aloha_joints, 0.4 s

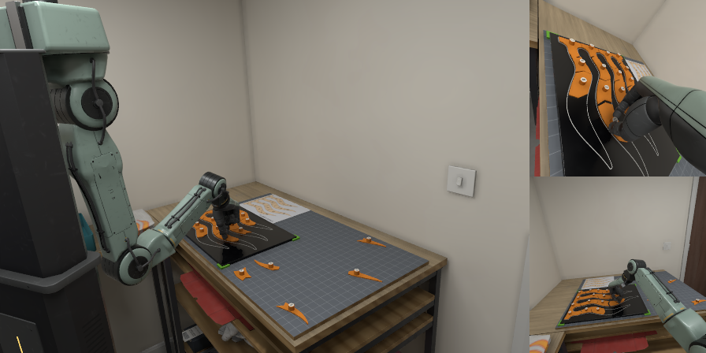R joints 15 -2 117 16 -80 -24, 542 -49 46, 3 1 -100, 98 19 3, 2, tips 20 41 149, 22 71 150, 8 53 82, -13 49 73. Torso joints 695. Base. Camera -531 -688 628, 88 38 -29, 38 -92 -7
[0.267, -0.027, 2.039, 0.285, -1.400, -0.420, 0.02, 0.020, 0.041, 0.149, 0.022, 0.071, 0.150, 0.008, 0.053, 0.082, -0.013, 0.049, 0.073, 0.695, 0.000, 0.000, 0.000]

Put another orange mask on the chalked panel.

[0.266, -0.026, 2.030, 0.290, -1.395, -0.428, 0.00, 0.020, 0.044, 0.148, 0.022, 0.066, 0.149, 0.008, 0.053, 0.082, -0.013, 0.049, 0.073, 0.695, 0.000, 0.000, 0.000]
